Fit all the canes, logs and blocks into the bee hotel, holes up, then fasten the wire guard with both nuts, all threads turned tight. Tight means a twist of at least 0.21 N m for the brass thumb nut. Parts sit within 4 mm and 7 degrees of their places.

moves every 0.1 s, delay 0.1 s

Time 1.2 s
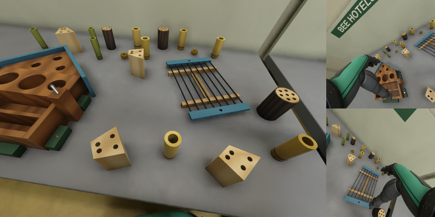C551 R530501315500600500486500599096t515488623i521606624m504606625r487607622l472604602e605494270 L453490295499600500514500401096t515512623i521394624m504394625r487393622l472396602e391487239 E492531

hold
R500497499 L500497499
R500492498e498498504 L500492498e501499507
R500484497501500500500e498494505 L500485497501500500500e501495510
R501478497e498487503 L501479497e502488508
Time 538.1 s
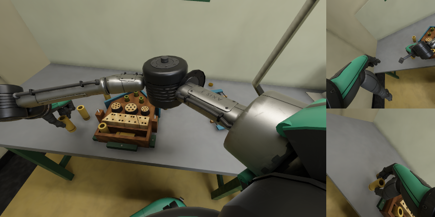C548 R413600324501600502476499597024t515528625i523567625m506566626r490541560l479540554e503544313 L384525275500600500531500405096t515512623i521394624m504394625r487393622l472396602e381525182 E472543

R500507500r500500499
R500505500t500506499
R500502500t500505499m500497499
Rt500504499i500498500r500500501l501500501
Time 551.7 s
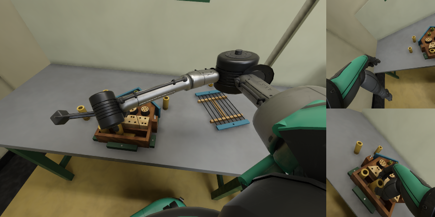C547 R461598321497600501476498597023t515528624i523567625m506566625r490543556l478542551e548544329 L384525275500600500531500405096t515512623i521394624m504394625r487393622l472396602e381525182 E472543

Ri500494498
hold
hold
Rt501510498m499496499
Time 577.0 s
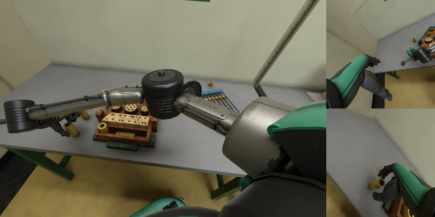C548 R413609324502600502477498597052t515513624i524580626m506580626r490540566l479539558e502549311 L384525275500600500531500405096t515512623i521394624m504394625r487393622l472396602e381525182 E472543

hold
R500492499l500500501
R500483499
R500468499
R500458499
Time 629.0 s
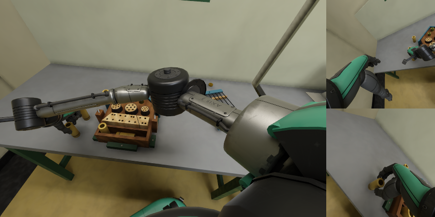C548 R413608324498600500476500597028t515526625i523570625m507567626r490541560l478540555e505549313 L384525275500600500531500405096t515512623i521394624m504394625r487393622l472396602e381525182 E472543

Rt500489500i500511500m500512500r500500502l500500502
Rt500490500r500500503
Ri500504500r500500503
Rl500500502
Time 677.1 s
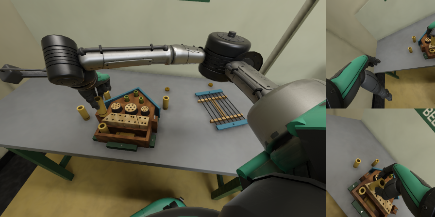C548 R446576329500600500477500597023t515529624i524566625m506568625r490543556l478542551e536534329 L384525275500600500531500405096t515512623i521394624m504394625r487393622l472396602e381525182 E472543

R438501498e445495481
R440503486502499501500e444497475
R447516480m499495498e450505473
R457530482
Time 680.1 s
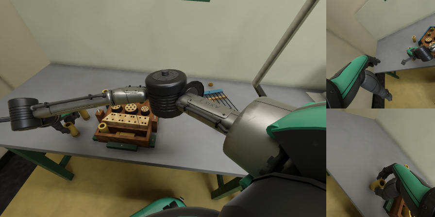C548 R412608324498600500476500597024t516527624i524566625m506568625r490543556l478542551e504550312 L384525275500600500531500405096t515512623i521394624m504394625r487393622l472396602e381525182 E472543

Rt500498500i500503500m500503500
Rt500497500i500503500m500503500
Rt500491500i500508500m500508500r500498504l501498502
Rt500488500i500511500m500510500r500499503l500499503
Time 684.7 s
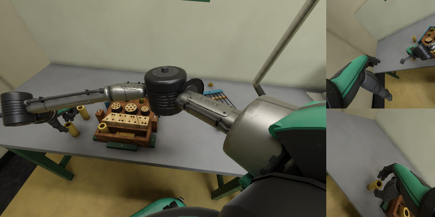C548 R412605324501600500476500597035t515522625i524573625m506573625r490540566l479539559e503548312 L384525275500600500531500405096t515512623i521394624m504394625r487393622l472396602e381525182 E472543

Rt500502499i500501500m500499500r500500501l501500500
Rt500506499i500498500m500497500r500500499l501500499
Rt500500501m500499500r500500501l500500501
Rt500502500i500496500m500496500
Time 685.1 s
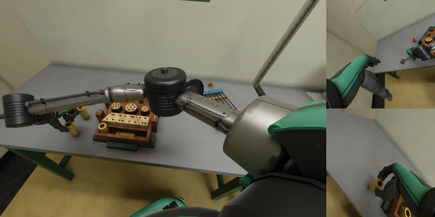C548 R412605324500600500476500597029t515527624i524571625m506570625r490540566l479539559e503548312 L384525275500600500531500405096t515512623i521394624m504394625r487393622l472396602e381525182 E472543

Rt500501500i500496500m500496500
Ri500496500
Rt500502500i500501500m499500500
Rt500508498i500499499m500498499r500500498l501500498
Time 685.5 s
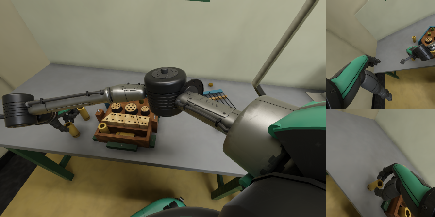C548 R412605324500600500476500597025t515527624i524567625m506567625r490540566l478539560e503548312 L384525275500600500531500405096t515512623i521394624m504394625r487393622l472396602e381525182 E472543

Rt501513497i499496499m500496498r500500497
Rt501513497i499495499m500494498l501500497
Ri499494499m500493498r500500497l501500497
Ri499493499m500492498r500500497
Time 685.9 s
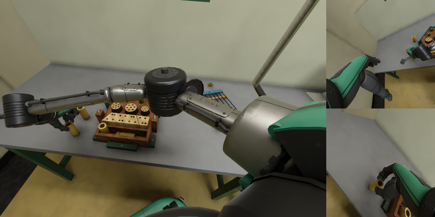C548 R412605324500600500476500597023t515530624i523568625m506568625r490540564l479539557e503548312 L384525275500600500531500405096t515512623i521394624m504394625r487393622l472396602e381525182 E472543

Rr500500497l501500498
Ri499494499r500500497l500500498
hold
Rt500510497i500496499m500495498r500501497l500500498
Rt500509498i500497499l500501498
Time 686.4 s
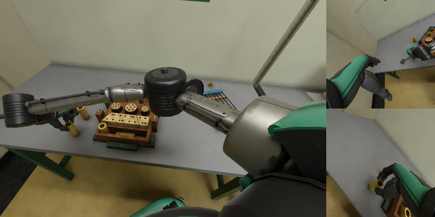C548 R412605324500600500476500597023t515529624i523567625m506567625r490540560l479539554e503548312 L384525275500600500531500405096t515512623i521394624m504394625r487393622l472396602e381525182 E472543

Rt500508498m500496498r500501498
Rt500507498l500501499
R500499500t500508498r500501499l500501499
R500494500t500509497m500495498
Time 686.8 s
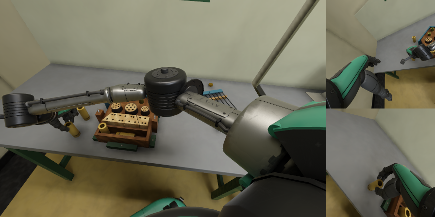C548 R412605324500600500476500597023t515529624i524567625m506568625r490541557l479540552e503548312 L384525275500600500531500405096t515512623i521394624m504394625r487393622l472396602e381525182 E472543

R500485500t501511497i499496499m500494498r499501499l500501499
R501470500r499501499
R501457500t501512497i499495499e501479506
R505445499r500501499e503472508
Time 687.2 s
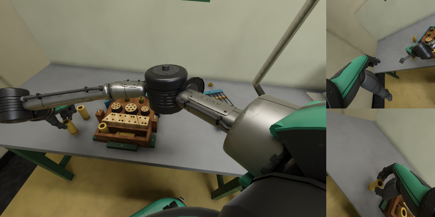C548 R412600324500600500476500597023t515529624i524567625m506568625r490542556l478541551e503546313 L384525275500600500531500405096t515512623i521394624m504394625r487393622l472396602e381525182 E472543

R512441499m500493498e510464512
R532453498e525470520
R552471496e543484527
R565487496e554496528
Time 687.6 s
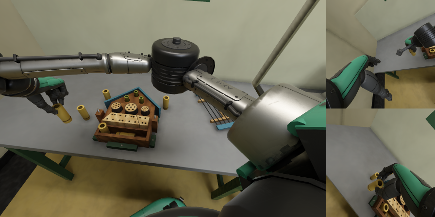C548 R418578324500600500476500597023t515529624i524567625m507568625r490543556l478541551e508533318 L384525275500600500531500405096t515512623i521394624m504394625r487393622l472396602e381525182 E472543

R568497496e558502524
R567502496e557504518
R563505495e556505513
R553511495e547507507
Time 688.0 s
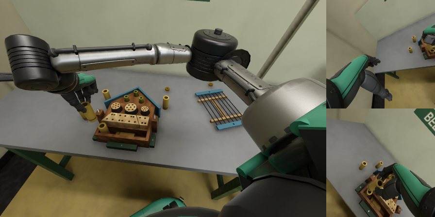C548 R444575322499600501476499597023t515529624i524567625m507568625r490543556l478541551e530533328 L384525275500600500531500405096t515512623i521394624m504394625r487393622l472396602e381525182 E472543

R540516496e538508504
R523516498t501510497m499494498
R510513499
R502507500
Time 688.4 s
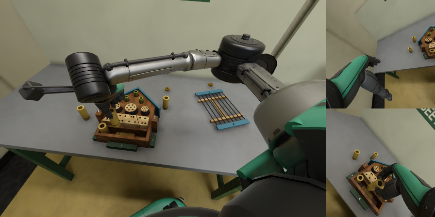C548 R461580321500600500476500597023t515529624i524567625m506568625r490543556l478541551e546536330 L384525275500600500531500405096t515512623i521394624m504394625r487393622l472396602e381525182 E472543

R501505500
Rt501512497m500493498
hold
hold
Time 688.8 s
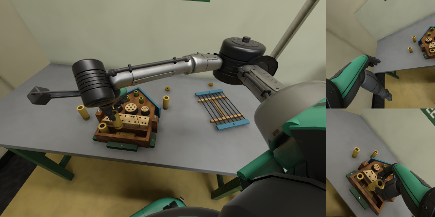C548 R462582321500600500476500597023t515529624i523567625m506567625r490543556l478541551e547537330 L384525275500600500531500405096t515512623i521394624m504394625r487393622l472396602e381525182 E472543

hold
R500503500501500501500
R500505499502500502500
R500509499502500502500t500511498
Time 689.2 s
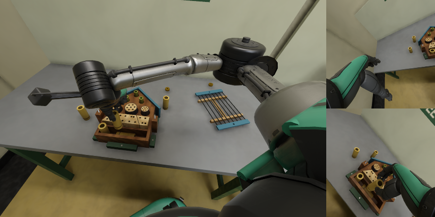C548 R462583321500600501476499597023t515530624i523567625m506567625r490543556l478541551e547537330 L384525275500600500531500405096t515512623i521394624m504394625r487393622l472396602e381525182 E472543

R500511500
R499512500
R498511500t500510497i500496499m500495498
R497508500t500508498i500497499m500496499
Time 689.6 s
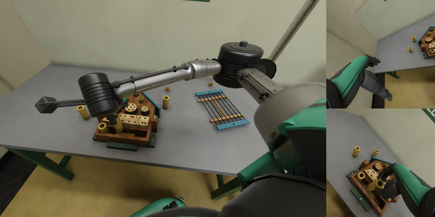C548 R462588321498600502476498597023t515529625i523567625m506567625r490543556l478541551e547539330 L384525275500600500531500405096t515512623i521394624m504394625r487393622l472396602e381525182 E472543

R498504500t500506498
Ri499498500r500500501
R500500500l500500501
Rt500507498i499497499
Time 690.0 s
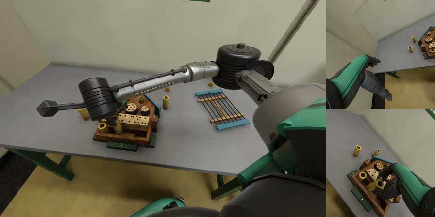C548 R461589321498600502476498597023t515529624i524567625m506567625r490543556l478541551e547540330 L384525275500600500531500405096t515512623i521394624m504394625r487393622l472396602e381525182 E472543

Rt500508498
R500500500r500501499l501500500
Rt501510498i500496499m500494498
Rt501512497i500495499
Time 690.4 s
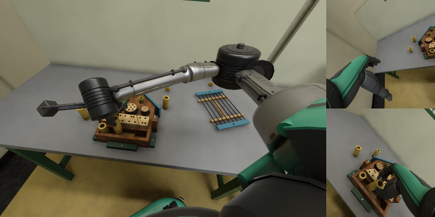C548 R461589321498600502476498597023t515529624i523567625m506567625r490543556l478542551e547540330 L384525275500600500531500405096t515512623i521394624m504394625r487393622l472396602e381525182 E472543

R501501501
R501503502499500501500m500493497
R501506501t501510497
R501508500
R501509500i499496499m500494498
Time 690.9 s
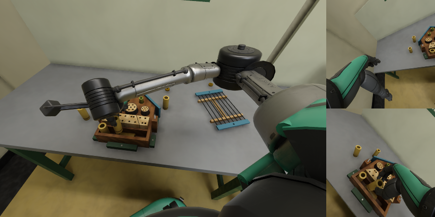C548 R461591321497600501476498597023t515529624i524566625m506567625r490543556l478542551e548541330 L384525275500600500531500405096t515512623i521394624m504394625r487393622l472396602e381525182 E472543

R500507500
R500504500
Rt500512497i499495499l500500499
hold
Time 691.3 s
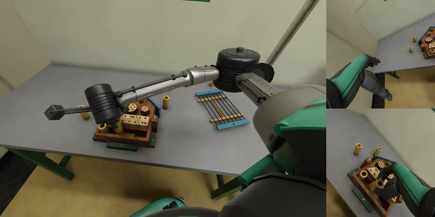C548 R461594321498600501476499597023t515529624i524566625m506567625r490543556l478542551e548543329 L384525275500600500531500405096t515512623i521394624m504394625r487393622l472396602e381525182 E472543

hold
R500503500
R500508500e500500500
R500513500
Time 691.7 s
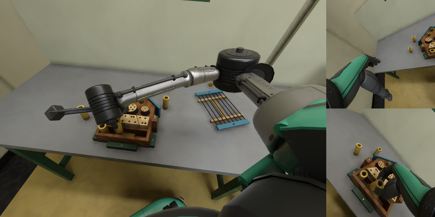C548 R461594321497600501476498597023t515529624i524566625m506567625r490543556l478542550e548543329 L384525275500600500531500405096t515512623i521394624m504394625r487393622l472396602e381525182 E472543

R500515500t501511498
R501511500
R501506500
Rt500510497i499496499
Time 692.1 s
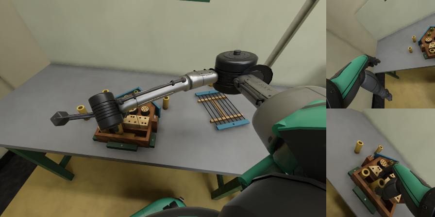C547 R461599321497600501476498597023t515529624i524566625m506567625r490543556l478542550e548544329 L384525275500600500531500405096t515512623i521394624m504394625r487393622l472396602e381525182 E472543

Rt500509498m501495499
Rt500508498i499497499m501496499
hold
R501501500t500507498m500496499l500500501
